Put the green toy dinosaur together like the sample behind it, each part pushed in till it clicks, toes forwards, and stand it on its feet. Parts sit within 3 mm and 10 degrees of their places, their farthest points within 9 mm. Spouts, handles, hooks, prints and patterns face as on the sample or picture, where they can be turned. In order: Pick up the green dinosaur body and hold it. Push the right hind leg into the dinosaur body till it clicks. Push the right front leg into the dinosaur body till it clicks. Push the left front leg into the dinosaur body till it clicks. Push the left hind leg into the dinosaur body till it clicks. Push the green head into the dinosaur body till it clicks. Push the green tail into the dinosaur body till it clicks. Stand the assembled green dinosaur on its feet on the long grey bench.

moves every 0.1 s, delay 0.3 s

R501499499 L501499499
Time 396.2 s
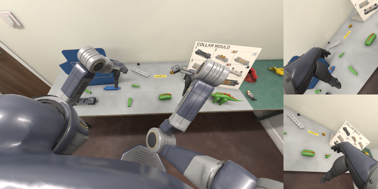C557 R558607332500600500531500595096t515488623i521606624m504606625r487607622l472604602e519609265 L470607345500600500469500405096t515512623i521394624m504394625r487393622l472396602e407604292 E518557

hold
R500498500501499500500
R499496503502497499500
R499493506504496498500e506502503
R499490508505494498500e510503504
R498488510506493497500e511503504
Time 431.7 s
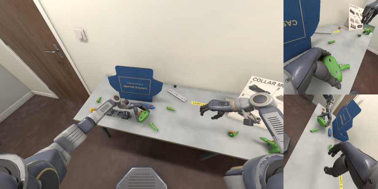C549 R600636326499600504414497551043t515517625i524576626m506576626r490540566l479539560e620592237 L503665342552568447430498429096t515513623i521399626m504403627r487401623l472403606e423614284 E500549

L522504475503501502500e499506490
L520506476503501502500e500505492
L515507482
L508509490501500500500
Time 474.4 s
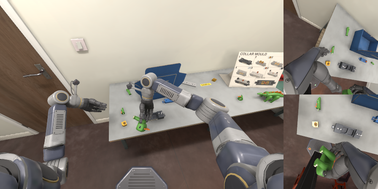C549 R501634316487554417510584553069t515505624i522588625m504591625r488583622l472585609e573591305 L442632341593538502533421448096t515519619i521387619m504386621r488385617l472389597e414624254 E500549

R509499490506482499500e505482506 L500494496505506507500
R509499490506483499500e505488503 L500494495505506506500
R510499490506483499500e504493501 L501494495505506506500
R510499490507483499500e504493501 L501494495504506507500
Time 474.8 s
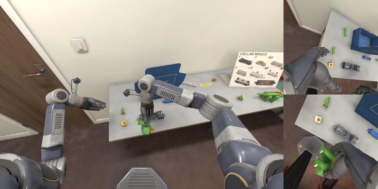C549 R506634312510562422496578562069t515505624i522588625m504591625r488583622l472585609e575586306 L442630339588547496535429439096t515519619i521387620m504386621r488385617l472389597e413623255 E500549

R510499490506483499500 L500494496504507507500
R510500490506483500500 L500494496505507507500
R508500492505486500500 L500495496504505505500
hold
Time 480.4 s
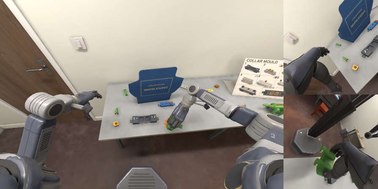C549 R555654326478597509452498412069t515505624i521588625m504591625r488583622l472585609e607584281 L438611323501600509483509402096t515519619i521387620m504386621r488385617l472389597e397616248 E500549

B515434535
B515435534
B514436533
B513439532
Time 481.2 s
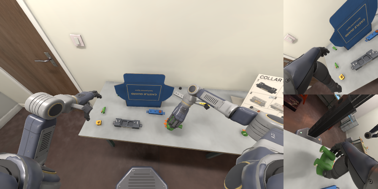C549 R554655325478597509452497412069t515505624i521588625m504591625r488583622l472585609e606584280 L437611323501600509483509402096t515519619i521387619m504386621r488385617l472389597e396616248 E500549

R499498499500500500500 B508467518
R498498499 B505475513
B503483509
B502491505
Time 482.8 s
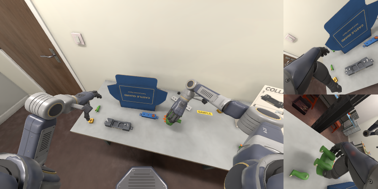C549 R554654336478597508452497412069t515505624i521588625m504591625r488583622l472585609e604584289 L437611323501600509483509402096t515519619i521387619m504386621r488385617l472389597e400616247 E500549

hold
hold
hold
hold
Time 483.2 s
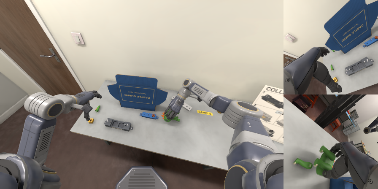C549 R554660343477597508452496412069t515505624i521588625m504591625r488583622l472585609e595586296 L438611323501600508483509402096t515519619i521387620m504386621r488385617l472389597e400616247 E500549

hold
R499499499
R498499499
R499499499
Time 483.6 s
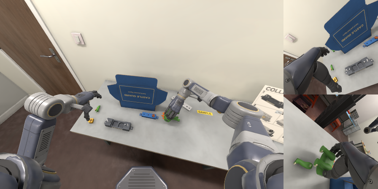C549 R554660343477597509452496412069t515505624i521588625m504591625r488583622l472585609e595586296 L437611323501600509483509402096t515519619i521387620m504386621r488385617l472389597e400616247 E500549

hold
hold
R506501496500501500500
R512503493
R515506492
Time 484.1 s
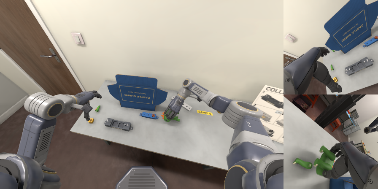C549 R553660344477597509452497412069t515505624i521588625m504591625r488583622l472585609e594586296 L437611323501600509483509402096t515519619i521387619m504386621r488385617l472389597e400616247 E500549

R515509492t500523498i498484499m501491499
R510510494
R504509497
R500507499
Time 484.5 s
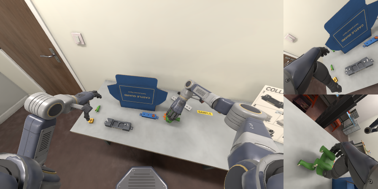C549 R558662342477597509451496413069t515505624i521588625m504591625r488583622l472585609e597587294 L437611323501600509483509402096t515519619i521387620m504386621r488385617l472389597e400616247 E500549

R499503499
R500500499
hold
hold
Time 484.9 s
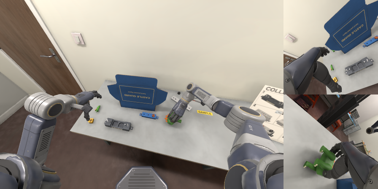C549 R560666340477597509451496413069t515505624i521588625m504591625r488583622l472585609e596589293 L437611323501600509483509402096t515519619i521387620m504386621r488385617l472389597e400616247 E500549

R500499499
hold
R500501499
R500503499
R500505499
R500506499
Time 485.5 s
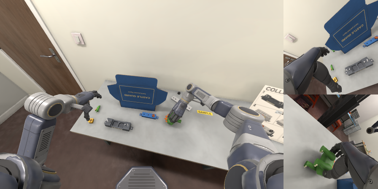C549 R560667340477597509451496413069t515505624i521588625m504591625r488583622l472585609e596589293 L437611323501600509483509402096t515519619i521387620m504386621r488385617l472389597e400616247 E500549

R500507499
R500508499
R500508499
R500507500e495500504
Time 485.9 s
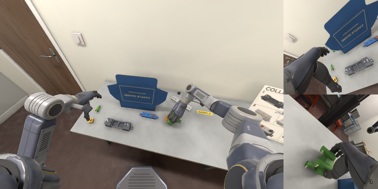C549 R561669341477597509451497413069t514505624i521588625m504591625r488583622l472585609e596590294 L438611323501600509483509402096t515519619i521387620m504386621r488385617l472389597e400616248 E500549

R500505500t503524499i500486500m500492500
R500501500
R500495499
R499487499500500500500
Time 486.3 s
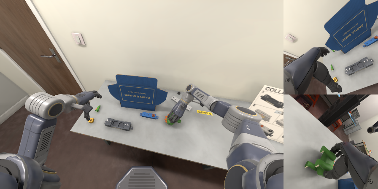C549 R561669341478597509451497413069t513506624i520588625m504591625r488583622l472585609e595590295 L438611324501600509483509402096t515519619i521387620m504386621r488385617l472389597e400616248 E500549

R499475498
R500468498
R500465498e510483499
R500465498t500522498i500484499m501491499e510482499
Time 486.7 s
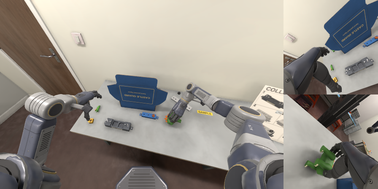C549 R560665340478597509451497413069t515506625i521589625m503592626r488583622l472585609e597588293 L437611323501600508483508402096t515519619i521387620m504386621r488385617l472389597e400616247 E500549

R500472499e507487499
R500481499e503492501
R500490499
hold
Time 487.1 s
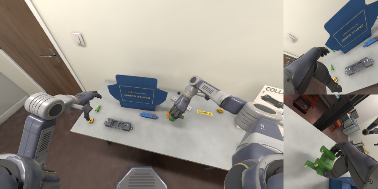C549 R560650341478597510451497413069t515506624i521588625m504592626r488583622l472585609e602582292 L437611323501600509483509402096t515519619i521387620m504386621r488385617l472389597e400616247 E500549

R500499499
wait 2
Li500501501m501501500r500502501
Lt500497502i501503503m501502501r499519503l501507504
Rt499523498 Lt500495503i502506504m502505503r500558490l503537510
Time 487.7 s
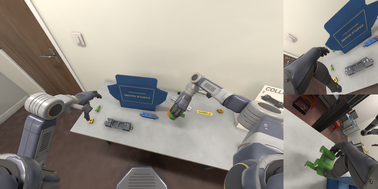C549 R560647341478597509451497413069t514506624i522588625m504591625r488583622l472585609e603579291 L437611323501600509483509402096t515519619i521387620m504386621r488385617l472389597e400616247 E500549

Lt500493504i502507504m502506504r502568465l506566491
Lm502506503r503552449l506563462
Lr502520458l507536456
hold
Lr500500494
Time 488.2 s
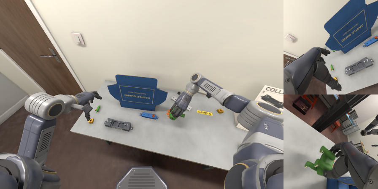C549 R560647341478597509451497413069t513506624i522588625m504592625r488583622l472585609e603580291 L437611323501600509483509402096t515515622i523392623m506390624r488440609l472426607e400616247 E500549

Lr500500498
Re498507499 Ll500500498
Re496515498
Rt502523498i498485499e495517497 Ll500500498
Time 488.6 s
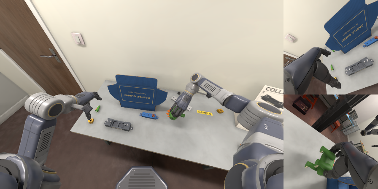C549 R560647341478597509451497413069t513506624i522588625m504592625r488583622l472585609e603580291 L437611323501600509483509402096t515512623i523395625m507394625r490460567l479462563e400616247 E500549

Re494517498
R499497498500501500500e495514497 Lt500489501i500507501m500507500l500499498
R499493495499505499500 L500499501t500484501i500512501m500512500
R498487491499509499500 L500498502500501500500t500485501i501511500m500512500
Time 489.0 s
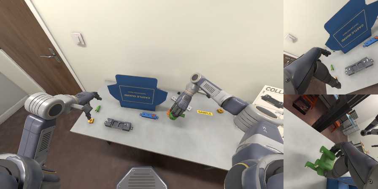C549 R560647341478597509451497413069t513506624i522588625m504592625r488583622l472585609e602585290 L437611323501600509483509402096t515512623i523395625m507394625r490460566l479462562e400616247 E500549

R497481488498513500500 L500497503500502500500t500488500m500512500
R497477485497516500500 L499496505500502500500t500486500i501507499m500512500
R496475484497518499500 L499495506500502500500t500487500i500511500m500512500
R496474484497518499500 L500495507500503500500t500494500i500513500m500512500
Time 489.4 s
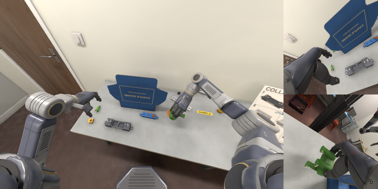C549 R560644339479597510445497417069t513506624i521588625m504592625r488583622l472585609e604589286 L438611324501600508482508402077t515498624i523407627m507404625r490460566l478461560e399616248 E500549

R496473484497518500500e514499479 L499495509500504500500t500497500i500511500m500505500
R496474484497519500500e514498479 L499494511500504500500t500498500i500505500m500505500
R496474484497519499500e512499479 L500492512500504500500t500499500i500501500m500501500
R496474484497518500500e510499480 L500491513500504500500t501492499i499503500m500505499r500500498l501500498
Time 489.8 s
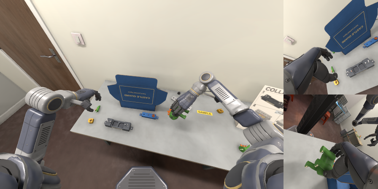C549 R559634333483598511425494434069t513506624i521588625m504591625r488583622l472585609e610590277 L437609327501600508479508403051t515484624i524418625m507419625r490460566l478461560e397613251 E500549

R496474484497518500500 L499492514500505500500t501500500i500501500m500501500r501500500l501500500
R496474484497519499500 L499492514499505500500t501492499i499505499m500505499r500500499l500500499
R496474484497519499500 L499492513499505500500t500503500i500499500m500499500r500500501l500500501
R496474485497518500500 L500492513500505501500i500499500
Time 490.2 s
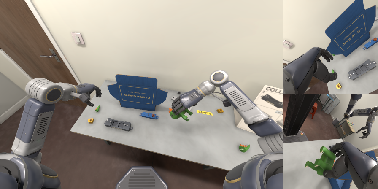C549 R557622326487599511409493459069t513506624i521588625m504591625r488583622l472585609e616589267 L437606333502600507472508404045t515482624i524423625m507423625r490460566l478461559e394609257 E500549

R496475485497518500500 L500492513500504501500
R496475484497518499500 L499492514500505500500
R496474484497519499500 L499492514500505500500
R496474484497519500500 L499492513500505500500
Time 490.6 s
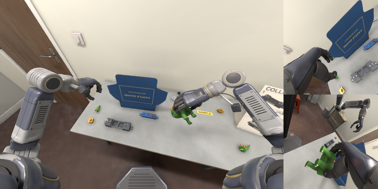C549 R555611320491599510401493486069t513506624i521588625m504591625r488583622l472585609e619588259 L437603339502600506465506407041t516481624i523425625m507425625r490460566l479461559e392603264 E500549

R496474484497518500500 L499492513500505500500
R496474484497518499500 L500492513500504500500
R496475484497519499500 L500493512500504500500
R496475485497519500500 L499494510500504500500e499489509
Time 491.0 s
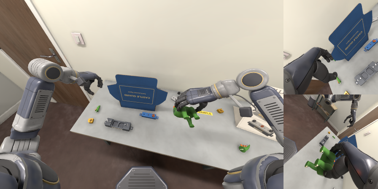C549 R554600313495600508401494515069t513506624i521588625m504591625r488583622l472585609e622584252 L437599346502600505458505410044t515482624i524424625m507424625r490460566l479461560e392599270 E500549

R496474485497518500500t500523498m501491499 L499494508500503500500
R496474484497518499500 L500495507500502500500
R496475485497518499500 L500496506500502500500
R497478487497516500500e503469493 L499497504500502500500
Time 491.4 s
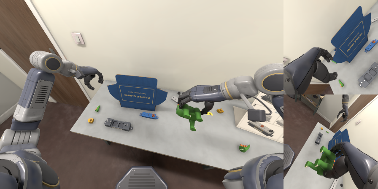C549 R552589306498600505410496543069t513506624i521588625m504591625r488583621l472585609e625576248 L437597352502600504452505413044t515482624i524424625m507424625r490460566l479461560e391594275 E500549

R498483489498512500500 L500497503
R498489492499508500500 L500498502500501500500
hold
hold
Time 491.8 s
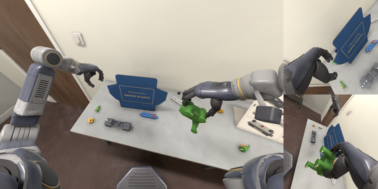C549 R551578300500600501424499565069t513506624i521588625m504591625r488583621l472585609e628563244 L436595355502600504449504414044t515482624i524424625m507424625r490460566l479461560e392592278 E500549

hold
R500499499
L499499498
L498499498
